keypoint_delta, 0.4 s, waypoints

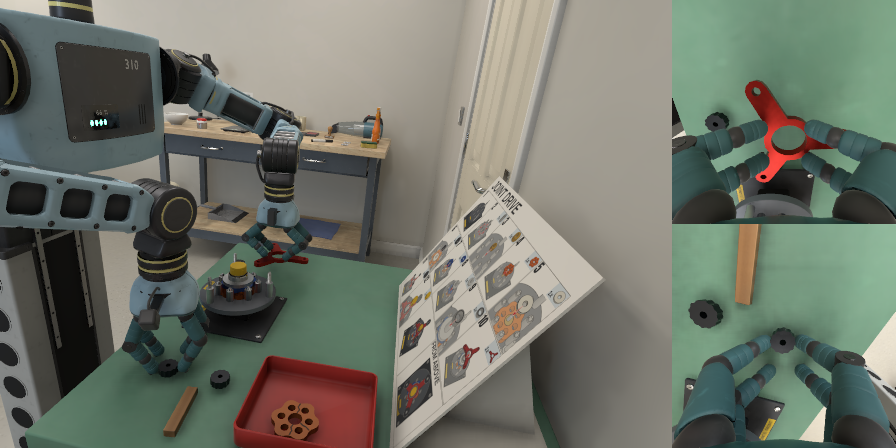R -205 385 456, 0 100 0, -98 0 -19, 23, tips 19 -20 131, 19 19 132, -19 20 131, -19 -17 131. L -97 363 753, 0 100 0, 98 0 -18, 31, tips 19 25 111, 19 -22 109, -19 -22 109, -19 25 110. Base. Camera 403, 3 34 94, 100 -9 0

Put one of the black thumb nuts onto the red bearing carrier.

R500500499484501498515501504t500505498i500493497m500493498r500507498 L477424423486501503514501499t500496498i500507496m500507496r500493497 B500500500
